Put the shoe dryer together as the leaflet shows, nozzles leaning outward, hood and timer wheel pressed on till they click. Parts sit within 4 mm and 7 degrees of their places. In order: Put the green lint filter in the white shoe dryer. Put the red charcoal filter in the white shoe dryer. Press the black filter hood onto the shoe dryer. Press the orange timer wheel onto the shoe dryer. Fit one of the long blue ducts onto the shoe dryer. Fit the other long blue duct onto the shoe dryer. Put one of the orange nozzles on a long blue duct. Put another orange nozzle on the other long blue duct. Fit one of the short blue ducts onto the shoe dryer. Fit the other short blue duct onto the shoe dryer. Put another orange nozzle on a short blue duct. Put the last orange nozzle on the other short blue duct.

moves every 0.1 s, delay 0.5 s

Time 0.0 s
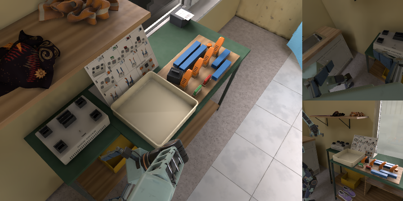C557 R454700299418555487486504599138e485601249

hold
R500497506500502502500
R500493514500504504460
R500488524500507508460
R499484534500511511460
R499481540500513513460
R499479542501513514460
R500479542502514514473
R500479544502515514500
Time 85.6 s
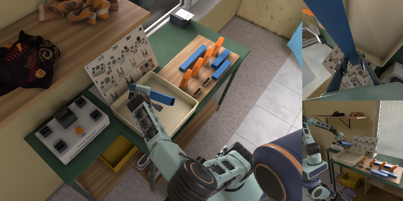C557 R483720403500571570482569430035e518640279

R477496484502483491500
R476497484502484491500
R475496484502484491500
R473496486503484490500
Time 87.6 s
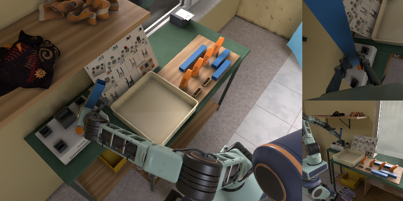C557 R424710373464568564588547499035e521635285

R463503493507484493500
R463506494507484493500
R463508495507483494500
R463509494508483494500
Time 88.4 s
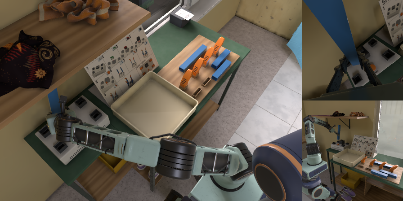C557 R393709366451566557585520549035e508642298

R488514498503495499500
R496508499501498500500
hold
R501500500
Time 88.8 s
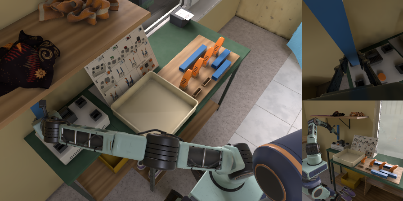C557 R377714364445565552572506569035e499650305

hold
R500500500
hold
hold
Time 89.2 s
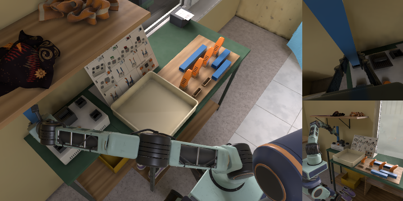C557 R371719363442565550565500576035e495656308

hold
R500504499500501501500
R500508499500502501500
R500512499
R500512500
R500513500e497507495
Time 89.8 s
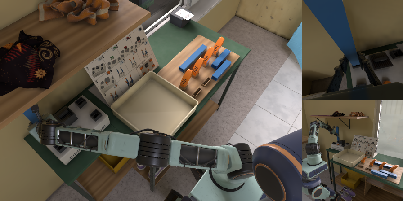C557 R371719363442565550565500576035e496656308

R499514500
R500511500
R500509500
R500506500
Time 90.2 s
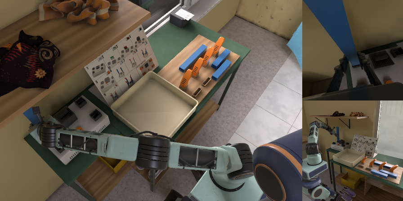C557 R371722363442564551566500575035e495657307

R500503500
hold
hold
R500502500
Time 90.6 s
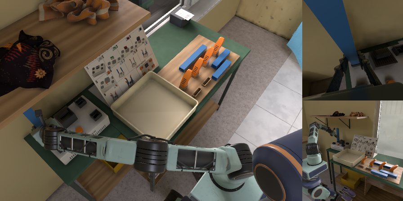C557 R371728363442564550566500575035e494660305

R500501500499500500515
R500500500
hold
hold
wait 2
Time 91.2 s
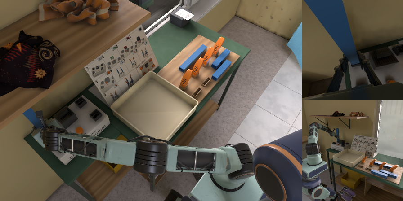C557 R371729363442564551566500575035e493661305

R508496494
R517492487
R525487483500501500500
R531488487500502499500
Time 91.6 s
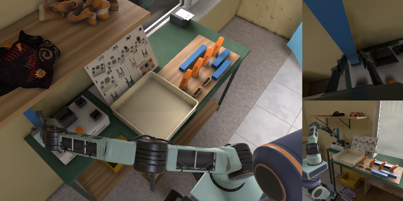C557 R371729363442564550566501575050e493660305

R538492502500505499500
R542497518500508499500
R543502529500510499500e513487490
R542503534500511499500e510491493
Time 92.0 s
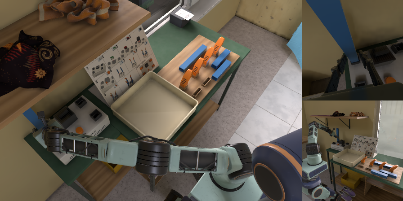C557 R374727360442564550566501575050e496656302

R542504536500511499500e508492497
R542504537500511499500e507493500
R542504536499511499500e506494501
R542505535499511499500e505495501
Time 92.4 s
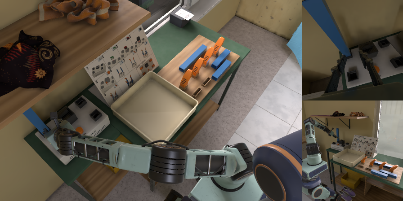C557 R390723361446564554571501571050e505646295

R543504536500511499500
R542504535500511500504
R541504535500511500500
R541504535500510499500
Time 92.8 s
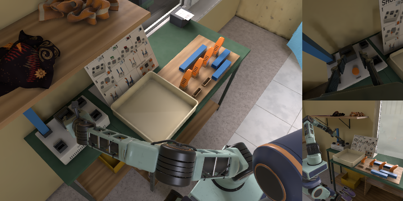C557 R408725376455565562581500559050e509642293

R542504536500510499500
R542504536499511499500
R542504535499511499500
R542504535500511500500
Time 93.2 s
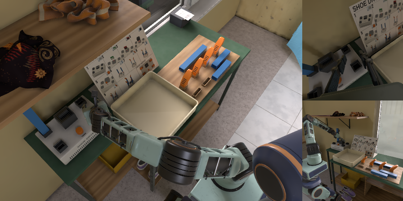C557 R427726391465565567589501545051e511640294

R541504534500511500500e495502512
R541504534500510499500e495502515
R541504535499510499500e496501518
R542503536499511500500e496501521
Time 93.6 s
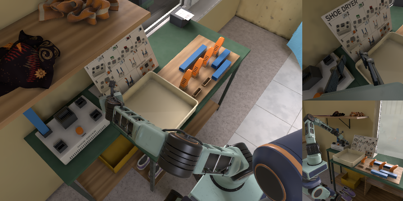C557 R445728406476566571595500531054e512638299

R541503535500511500500e497502522
R541504535500510500500e497503524
R542504535500510500500
R542503535500511500500
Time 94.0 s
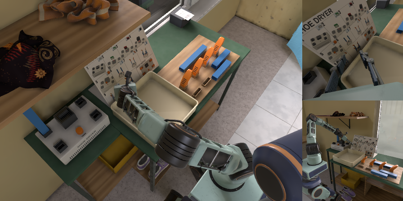C557 R463730422488567574599500516054e510638305

R540503534500510500500
R541504535499510500500
R541504535499510500500
R542503535500511500500
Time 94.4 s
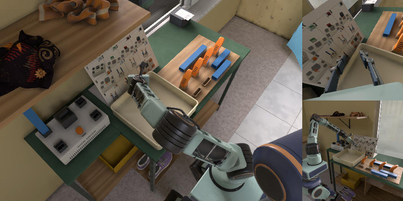C557 R481732437500567574600500500054e509639315

R541503534500510500500
R540503534500510500500
R542503535500510500500e503513533
R541504535500510500500e505514534
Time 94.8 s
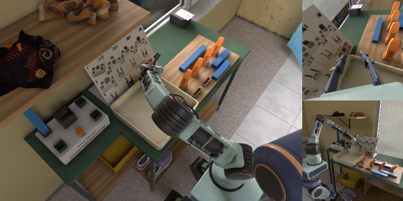C557 R499733453511568573599500485054e509640328

R541503534500510500500e508514535
R542503535500510500500
R541504535500510500500
R540504534500510500500
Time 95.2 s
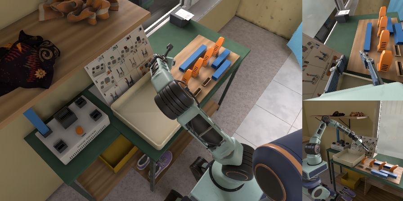C557 R518735468523568569595500469054e511643343

R540504534500510500500
R540507534500510500500
R534516529500508501500
R528524524501507500500
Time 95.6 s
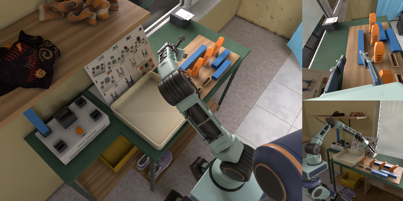C557 R536736483533569564589500455054e515649359

R518531515501504500500
R509534508501502500500
R504529503
R500521501e495515503
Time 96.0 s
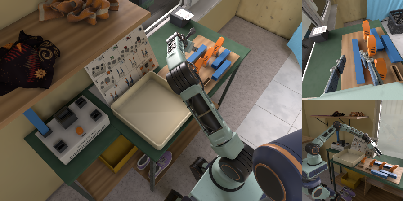C557 R554739498543570558581499441054e523659375

R500511500e496509501
hold
hold
hold
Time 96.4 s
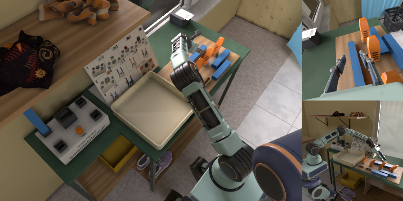C557 R563752505547570554576500435054e527671385

hold
R502506502
R504512505
R506516507
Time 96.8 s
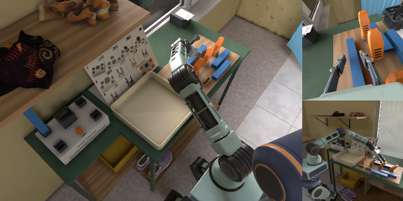C557 R563758505547569555576500435054e526675386

R506515507
R505513506
R504511505
R503506502
hold
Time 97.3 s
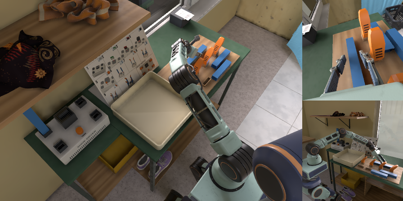C557 R564760506547569555576500435054e526677387

hold
R500500500499500500470
hold
hold
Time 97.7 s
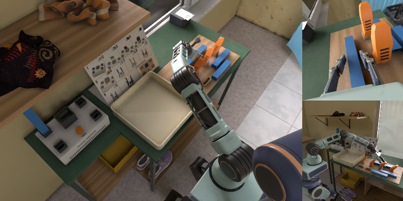C557 R566766509547569555576500435054e529682390

hold
hold
hold
hold
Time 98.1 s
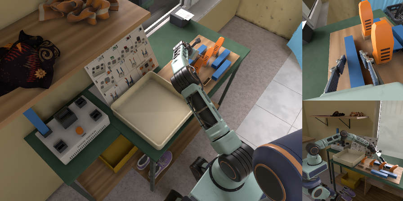C557 R566766509546570555576500435054e529682390

hold
R499489500
R498477498
R490467490499500502500
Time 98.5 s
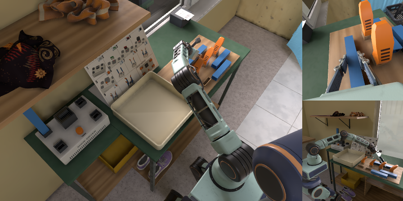C557 R566766509546570554576499435035e529682390

R482467480497500504500
R473470470496501505500
R470476464495501506500e490465475
R468477461494501506500
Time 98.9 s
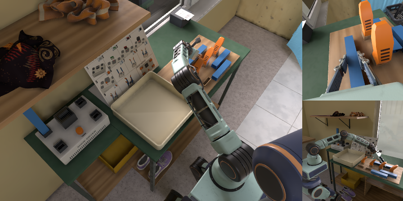C557 R566765509547570554576499435035e529681390

R469476460494501507500
R471476459495502507500
R473477458496503507500
R475476457496503507500
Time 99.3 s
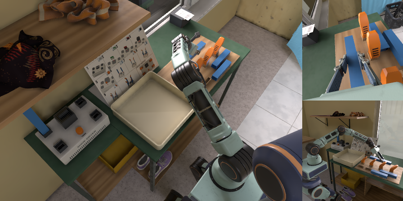C557 R559751501543573553576502436035e527666383

R476475456497503507500e503470466
R477477455497504507500e503472464
R476479454498505508500e505474463
R477482454499506508500
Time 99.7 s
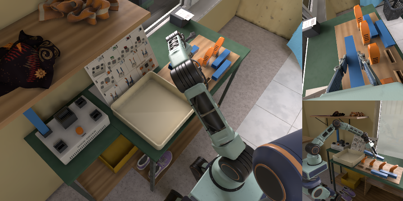C557 R546741484536581547575505434035e525651370

R477485453500506508500
R476488451500507509500
R475490452501509509500
R472492453502510510500e511485464
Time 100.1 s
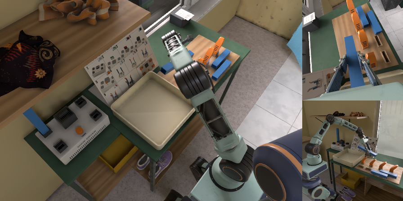C557 R535730465529586543572510431035e526637355

R469494454503511511500e510488465
R467496457503511511500
R465497460504512512500
R463498465504513513500
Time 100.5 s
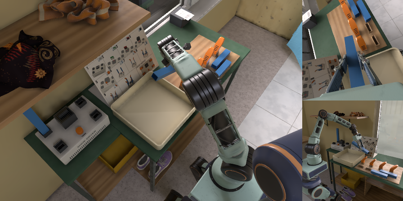C557 R524724445521589541564520425035e530627338

R462499469504513514500e501499476
R459498473504512515500
R459498478504511514500
R457497483503512515500
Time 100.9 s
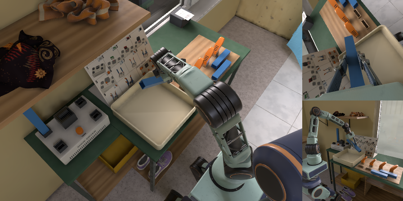C557 R511721425513589543547533418035e535621322

R456497487502511515500
R456496489502510516500
R455496490501510517500
R456496492500510517500
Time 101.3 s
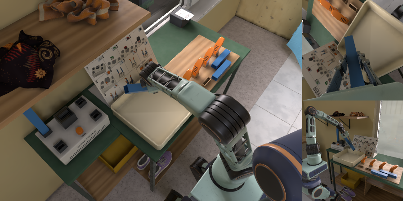C557 R494720411503588548523546414035e536620312

R455496494499510517500e484510493
R452496496499509517500
R452496499498508517500
R450496502497508518500
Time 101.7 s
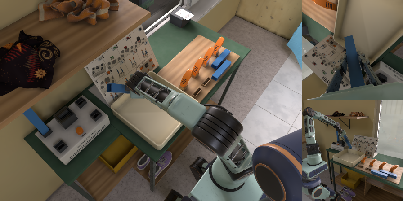C557 R475719405492585552497552415035e531623306

R450496504496508517500
R449496504495508517500
R450496504495507517500
R451496505494506517500
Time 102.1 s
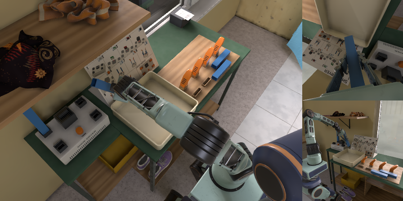C557 R455717402479582553472547416035e524627303

R452497505493506517500
R455499505492505515500
R460501503493504514500
R473506503495503510500
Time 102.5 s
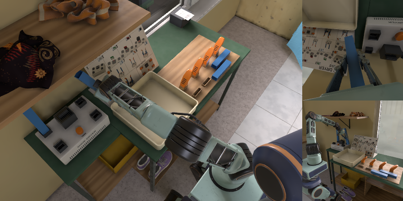C557 R433716403465578552451533419035e516633307

R485510502497502506500
R494507501
hold
hold
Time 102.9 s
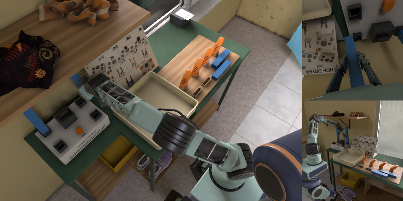C557 R413715405453574548438511422035e508639314

hold
hold
hold
hold
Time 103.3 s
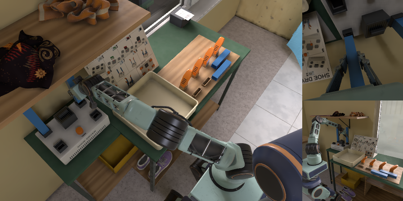C557 R404718406447571546435500424035e505643318

R500504499500499500500e498502499
R500509498
R500512499501499500500
R500511500
R500512500
R500514500
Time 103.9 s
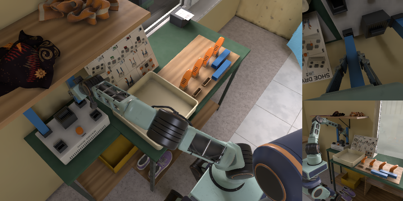C557 R405718406447571546435501424035e505643318

R500512500
R500509500
R500506500
hold
